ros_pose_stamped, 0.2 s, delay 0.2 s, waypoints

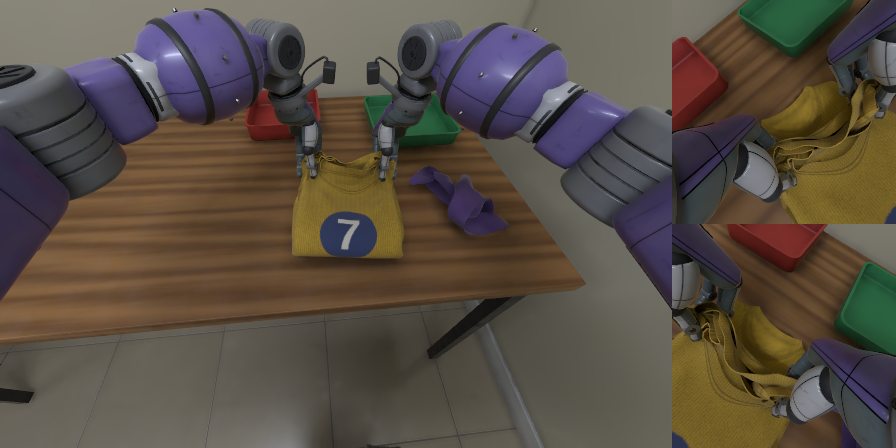R 600 -94 79, -54 6 -84, 84 15 -53, 2, tips 16 38 125, 22 54 126, 4 55 127, -12 47 122. L 603 49 79, -54 -4 -84, -83 18 52, 1, tips 19 -42 123, 21 -60 127, 7 -57 126, -12 -50 122. Base. Head 0 52. Camera 186 0 436, 62 0 -78, 0 -100 0
right_pose: {position: {x: 0.6002, y: -0.0938, z: 0.0787}, orientation: {x: -0.633, y: -0.721, z: 0.161, w: 0.232}}
right_gripper: {position: 0.0017}
right_thumb: {thumb_x: 0.0156, thumb_y: 0.0379, thumb_z: 0.1250}
right_index: {index_x: 0.0217, index_y: 0.0542, index_z: 0.1265}
right_middle: {middle_x: 0.0041, middle_y: 0.0551, middle_z: 0.1274}
right_ring: {ring_x: -0.0122, ring_y: 0.0474, ring_z: 0.1219}
left_pose: {position: {x: 0.6033, y: 0.0491, z: 0.0790}, orientation: {x: 0.621, y: -0.732, z: -0.164, w: 0.228}}
left_gripper: {position: 0.0012}
left_thumb: {thumb_x: 0.0194, thumb_y: -0.0422, thumb_z: 0.1227}
left_index: {index_x: 0.0212, index_y: -0.0601, index_z: 0.1265}
left_middle: {middle_x: 0.0071, middle_y: -0.0567, middle_z: 0.1263}
left_ring: {ring_x: -0.0125, ring_y: -0.0498, ring_z: 0.1218}
base: {forward: 0.0000, left: 0.0000, turn_left: 0.000}
head: {pan: 0.000, tilt: 0.902}

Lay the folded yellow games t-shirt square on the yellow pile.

right_pose: {position: {x: 0.6049, y: -0.0928, z: 0.0803}, orientation: {x: -0.637, y: -0.727, z: 0.144, w: 0.213}}
right_gripper: {position: 0.0000}
right_thumb: {thumb_x: 0.0156, thumb_y: 0.0379, thumb_z: 0.1240}
right_index: {index_x: 0.0207, index_y: 0.0582, index_z: 0.1255}
right_middle: {middle_x: 0.0041, middle_y: 0.0581, middle_z: 0.1254}
right_ring: {ring_x: -0.0122, ring_y: 0.0574, ring_z: 0.1219}
left_pose: {position: {x: 0.6081, y: 0.0480, z: 0.0806}, orientation: {x: 0.621, y: -0.741, z: -0.146, w: 0.211}}
left_gripper: {position: 0.0000}
left_thumb: {thumb_x: 0.0154, thumb_y: -0.0382, thumb_z: 0.1226}
left_index: {index_x: 0.0212, index_y: -0.0581, index_z: 0.1245}
left_middle: {middle_x: 0.0050, middle_y: -0.0587, middle_z: 0.1243}
left_ring: {ring_x: -0.0125, ring_y: -0.0578, ring_z: 0.1218}
base: {forward: -0.0001, left: 0.0000, turn_left: 0.000}
head: {pan: -0.002, tilt: 0.902}
